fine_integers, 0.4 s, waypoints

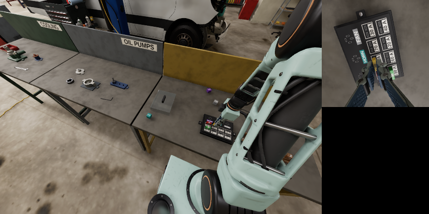R 412 -36 72, -1 0 -100, -100 -1 1, 8. Base. Camera -14 165 677, 53 23 -81, 40 -92 0
41229,-3637,7170,22366,-22034,-116,751,0,0,0

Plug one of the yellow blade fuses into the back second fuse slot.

41232,-3634,6413,22348,-22030,-105,0,4,3,-1
